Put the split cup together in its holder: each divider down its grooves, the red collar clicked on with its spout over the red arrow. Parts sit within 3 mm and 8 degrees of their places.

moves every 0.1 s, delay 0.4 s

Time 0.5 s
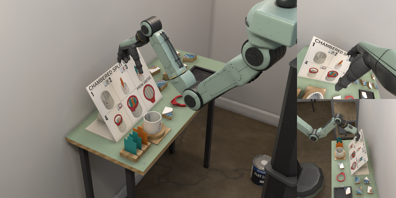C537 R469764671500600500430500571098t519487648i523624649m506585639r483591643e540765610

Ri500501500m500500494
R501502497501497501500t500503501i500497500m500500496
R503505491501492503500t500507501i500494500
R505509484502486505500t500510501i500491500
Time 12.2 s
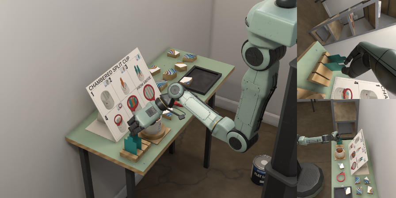C537 R474817616447582523438482423003t520540648i521572650m508553589r487548580e582788571

Rt500504500i501495500
Rt499503500i500495500
Rt499503500i500495500
Rt500504500
R500495500t501502500i501496499
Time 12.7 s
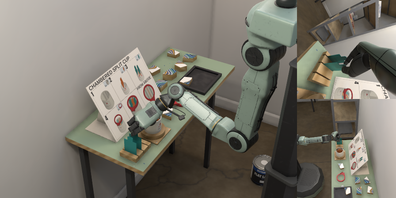C537 R474818616447582524438483423000t520543648i522568650m508553589r487548580e582788571

R500487500t501507497i501491496m500500498r500501498
R501477502t502513495i503486494m500500496r500500496
R504470506t502515494i503485494
R508467513m500500496r500500496
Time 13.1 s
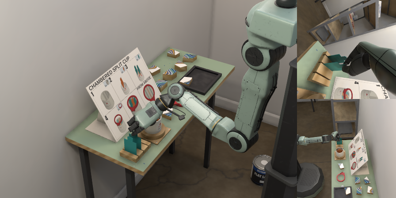C537 R474817616447582524438483423000t519546649i522564651m508553589r487548580e582788571

R513465521m500500496r500500497
R516464527t501513496m500500496r500500497
R517464528m500500496r500501497
R518469531
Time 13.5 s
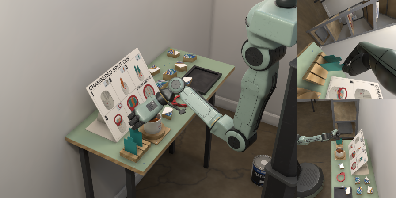C537 R475808617447582524438483423000t520547648i523563650m508553586r487548576e580787573

R521478536m500500496r500501497
R524488539
R525495540t502513495m500501497r500501497
R521502535
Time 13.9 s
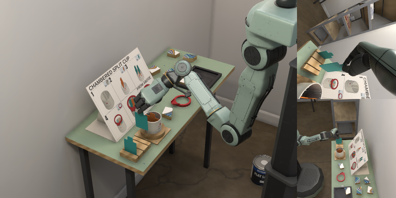C537 R482792628447581524439482423000t520547648i523563650m508553581r487549573e576786581

R515507525
R509511514r500501499
R503513505
R500511500
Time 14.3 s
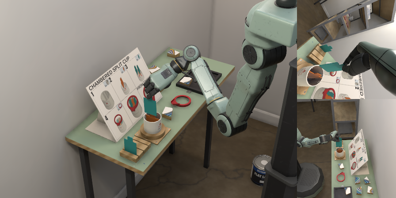C537 R492786644447581523439482423000t520547648i523563650m508553577r487550569e574784591

R500506499
R500503500
hold
hold
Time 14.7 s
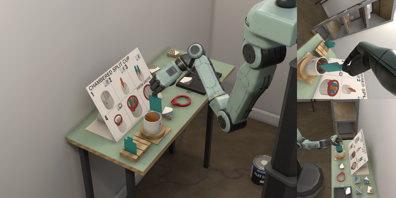C537 R497790651447582523439482423000t520547648i523563650m508554576r486551568e575783594

hold
hold
hold
R499501501499501502500
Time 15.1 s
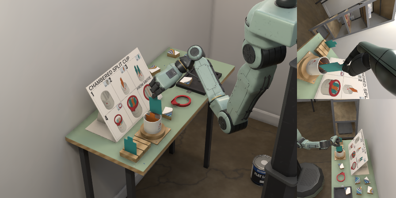C537 R496792651447582524438483423000t520547648i523563650m508554576r486551567e575783593

R499502501498502504500
R500504500498502503500
R500504500
R500504500
R500503500
R500503500
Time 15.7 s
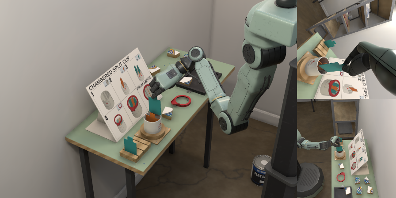C537 R496793651445580523438479425000t520547648i523563650m508554576r486551567e576784593

R500503500t503514496i501486495
R500504500
R500505500
R500506500
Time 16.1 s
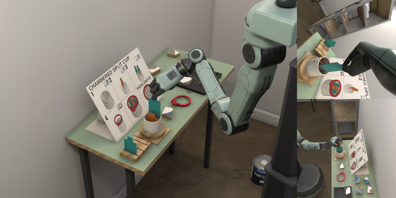C537 R496794651445580523437478425000t520547648i523563650m508554576r486551567e576784592

R500506500
hold
hold
hold
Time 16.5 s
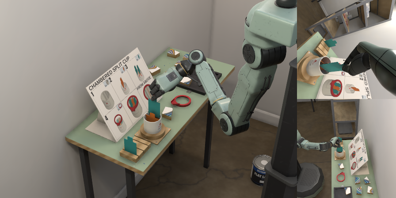C537 R496796651445580523437478425000t519547648i522563650m508554576r486551567e577784591

R500499500
R500494500
R500490500
R500488500
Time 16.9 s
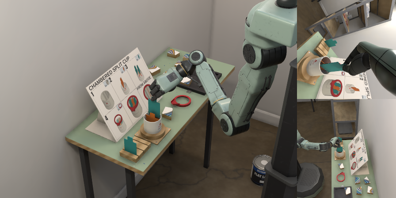C537 R496796651444580523437478425000t519548648i522563651m508554576r486551567e577784591

R500492500
hold
hold
R500500500
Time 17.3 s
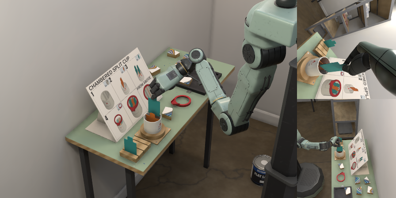C537 R496793651445580523437478425000t519548648i522563651m508554576r486551567e576784592

hold
hold
R500501500500498499500
R500502500500496499500
R500503501
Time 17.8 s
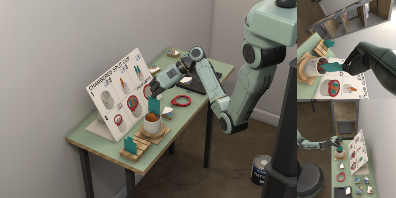C537 R496792651445580523437478425000t519548648i522563651m508554576r486551567e576784592

R500505501
R500506500500500499500
R500505499
R500505500
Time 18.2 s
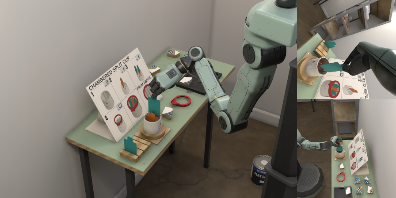C537 R496793651445581521440479423000t519548648i522563651m508554576r486551567e576783593

R500506500t505513495
R500506500
R500505500
hold
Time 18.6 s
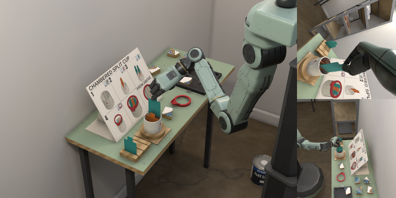C537 R496795651445581521440479423000t519548648i522563651m508554576r486551567e576783593

hold
hold
R500506500
R500513500
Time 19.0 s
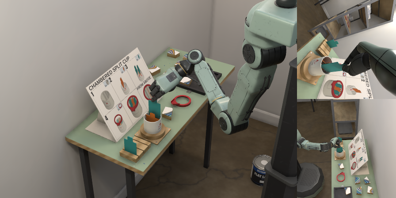C537 R496797651445581521440480423000t520547648i522563650m508554576r486551567e576784592

R500520500
R501525500
R501524499
R500520500
R500515500
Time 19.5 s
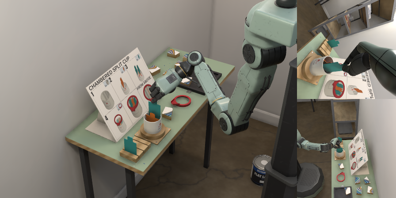C537 R496800651445581521440480423000t520547648i522563650m508554576r486551567e576784592

R500510500
hold
hold
hold
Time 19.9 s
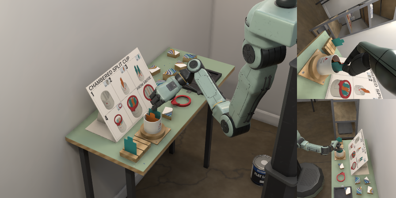C537 R496810651445581521440479423000t520547648i522563650m508554576r486551567e577785589

R500501499t502507498i501493498
Rt501500500i500499500
Rt500499500i500501500
hold
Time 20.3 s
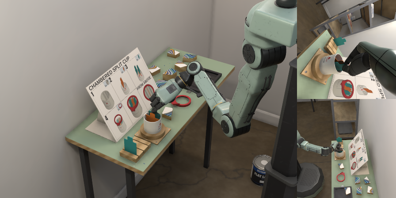C537 R496813651445581521440479423000t520547648i522563650m508554576r486551567e577785589

Rt501500500i500502500
Rt501500499
Rt501498499i498511501
R500497500t501503499i499504500
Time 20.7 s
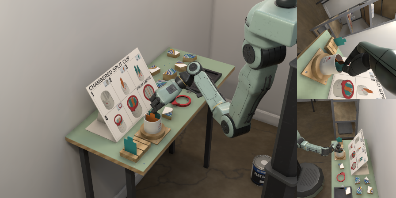C537 R496813651445581521440480423000t519545649i522563650m508554576r486551567e578785589

R499488498t501500500i498511500
R494484490t500497500i499509499m500499505r500498504
R484490473i499507499m500498508r500497507
R476497460501500500500t500498501m500499509r500497508
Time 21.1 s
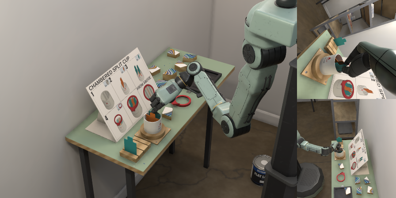C537 R496813651445581521440479423000t520543648i522564651m508554576r486551567e578785589

R472500455501500500500r500499507
R472501454501500499500m500501505r500500505
R473502454m500500503
R473502455m500500503r500500502
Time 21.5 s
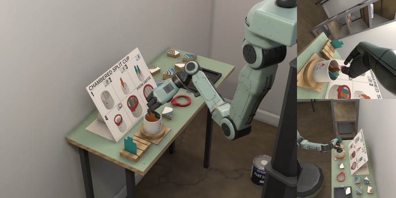C537 R491808643446581521440480423002t520541648i521572650m508552582r487549573e578785586

R473501455500500501500
R477501460
R483501471500500500500
R490500483
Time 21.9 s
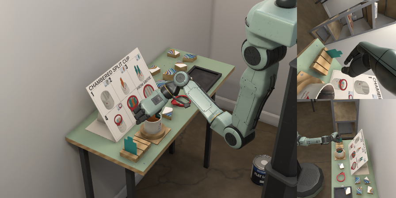C537 R479809623448582523439482423002t520541649i521572650m508552588r487548579e579787576

R496500494
hold
hold
hold
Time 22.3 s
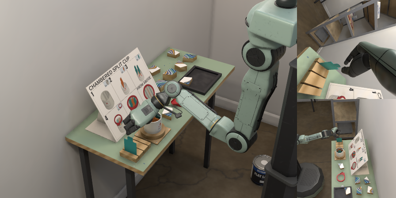C537 R470810608448582524438484423002t520541649i521572650m508552589r487548580e581788571

hold
R499508500
R498516500
R499518500
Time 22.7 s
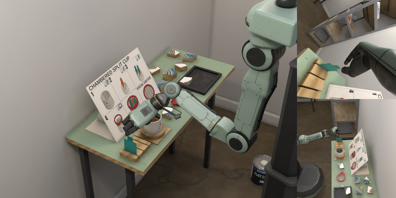C537 R469810608448582523439483423002t520541649i521572650m508552589r487548580e581788571

R500516500
R500509500
R500502500
hold
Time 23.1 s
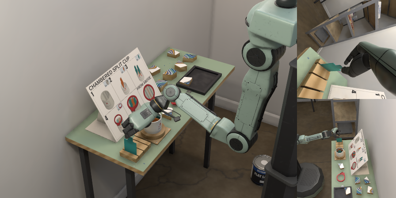C537 R468814607448582523439483423002t520541649i521572650m508552589r487548580e581788571

hold
R500501500t499504500i500497500
Rt500506500i501495500
Rt500506500i501495500
Rt500506500i501495500
Ri500495500
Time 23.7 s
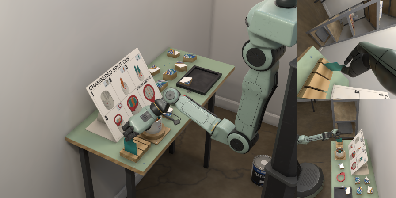C537 R468817608448582523439483423002t520541649i521572650m508552589r487548580e582788570

Rt499501499
R500499500t501506498i501494498m500500499r500500499
R500492500t502512495i502489495m500500496r500500497
R501482501t502517494i502486494r500500496
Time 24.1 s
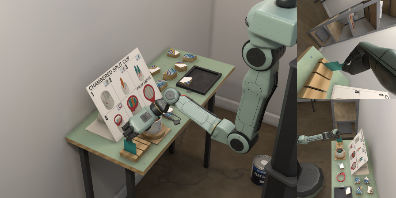C537 R468818608448582523439483423000t520548649i522567651m508552589r487548580e582788570

R503474505m500500496r500500496
R507471512m500500496r500500496
R513471523m500500496r500500497
R519473531m500500496r500501497
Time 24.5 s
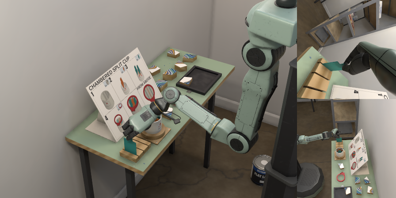C537 R469815607448582523439483423000t520549649i522565650m508552587r487548578e582788570

R521474535m500500496r500501497
R522474536
R522476536m500500497r500501497
R523480537
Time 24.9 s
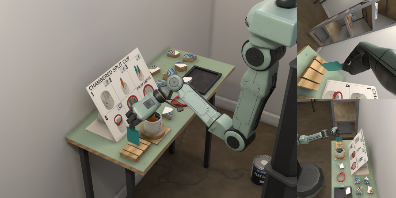C537 R473802615447582523439483423000t519549648i522565650m508552582r487548573e579787573

R523488536m500501498r500501498
R521496534
R514504524m500501498r500502499
R506508512
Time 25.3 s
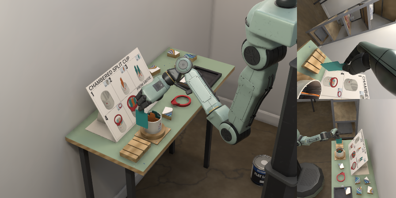C537 R483791630447582523439482423000t519549648i522565650m508553578r487550569e576786581

R502507503
R500504500
R500502500
hold
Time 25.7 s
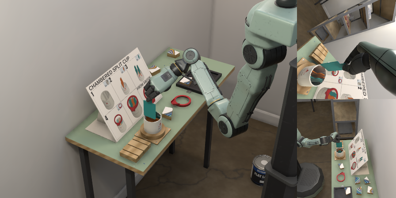C537 R491791642447582523439482423000t519549648i522565650m508554576r486551568e575784589

hold
hold
hold
R501501502
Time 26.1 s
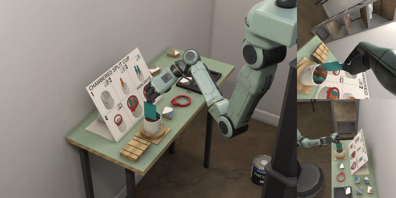C537 R491792643448582523439483423000t519549648i522565650m508554575r486552568e575785589

R501502505500499500500
R501503504
R500504502
R500503500
R500502499
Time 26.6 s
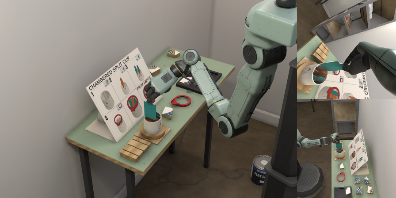C537 R491793643448582523439483423000t519549648i522565650m508554575r486552568e575785589

R500502499
R500504500
R500505501
R500505500
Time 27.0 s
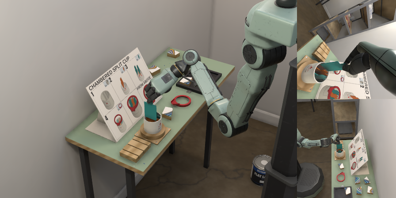C537 R491794644447582523439483422000t519549648i522565650m508554575r486552568e575784589

R500504500
R500504500
R501503500
hold
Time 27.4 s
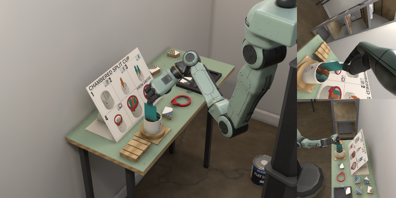C537 R491796644447582523439483422000t519549648i522565650m508554575r486552568e575785589

hold
hold
R500506499
R500513499
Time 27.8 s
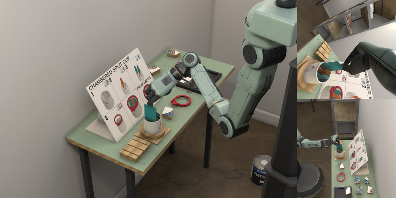C537 R491797644447582523439483422000t519549648i522565650m508554575r486552568e576785588

R500520500
R499524501
R500524500
R500520500
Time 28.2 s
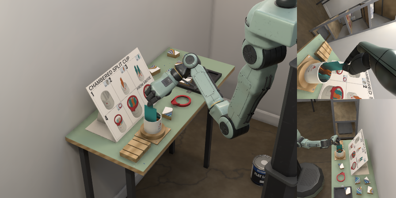C537 R492799644447582523439483422000t519549648i522565650m508554575r486552568e576785588

R501515500
R501509500
R500504500
hold
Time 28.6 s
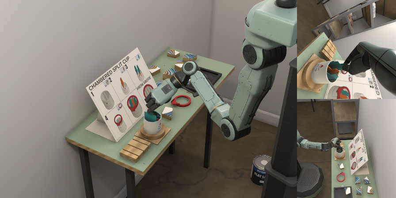C537 R491809644447582523439483422000t519549648i522565650m508554575r486552568e577785585

R500500500
Rt503514495i503485494
Rt502510497i502489496
Rt501504499i501496499
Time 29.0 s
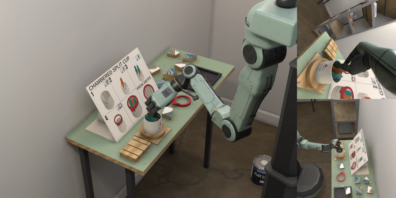C537 R491813644447582523439483422000t519550648i522565650m508554575r486552568e578786584

R500501500t499500500i499500500
Rt500499500i500501500
hold
Rt500499500i500501500
Rt500497500i499503500
Rt500496499i499503499
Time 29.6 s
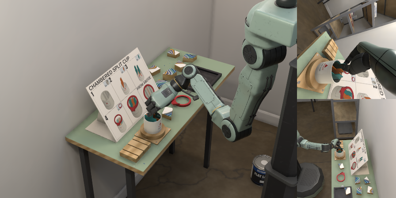C537 R491813644447582523439483422000t519549649i522566650m508554575r486552568e578786584

hold
Rt500496500i500500499
Ri500499501
R500495501t500490501i499504501m500499506r500498505
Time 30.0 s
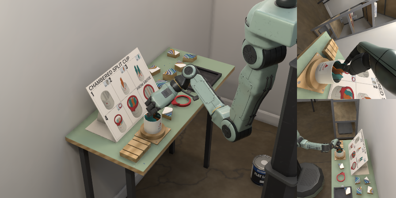C537 R491813644447582523439483422000t519548649i522568650m508554575r486552568e578786584

R500485501499501500500t501484501i499508500m500499505r500499506
R503482506494508500500t501481500i499510499m500499509r500499506
R509488514487518500500t500487500m500500504r500499506
R514497522483525500500t499499500i499504500r500498505
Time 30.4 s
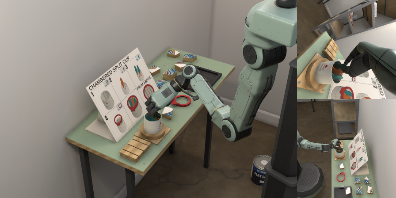C537 R491813644447582523439483422000t519545647i522570650m508554575r486552568e578786584

R517503528483527499500t500505501m500500503r500498504
R518507531483528499500
R519508532484529499500t500503500r500500501
R519508531485529498500m499500503r500500501
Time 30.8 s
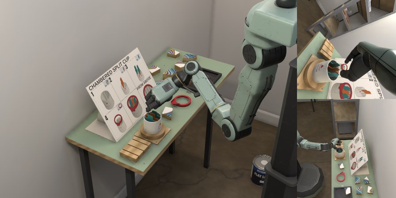C537 R493807647451584521429475434020t520526648i521579649m508552584r487550575e578786585

R519508531486530498500
R519508532487530497500
R519508532487530497500m500500501
R518508532488531496500
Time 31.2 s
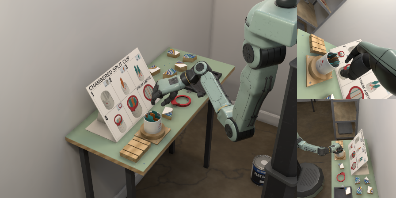C537 R502810660460590517410464477016t520531649i520581650m508552587r487548579e581786584

R518508532490532495500
R519507532491532495500
R519507531491532495500
R518508531492532495500
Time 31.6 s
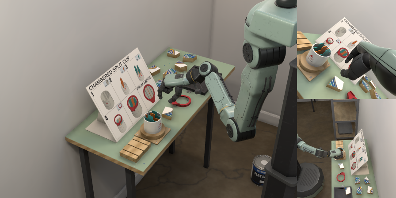C537 R511813674470595512409468527016t520532649i520581650m508552589r487548580e582786584

R518508532493532494500
R518508532494532493500
R518507532495532492500
R517510528496532492500
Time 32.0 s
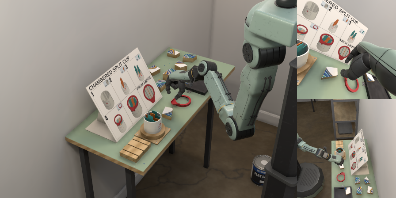C537 R520817688480598507432481571016t520532649i520581650m508552589r487548580e581786586

R512514523497530493500
R508516515498523494500
R504515508499513496500
R501512503500505497500
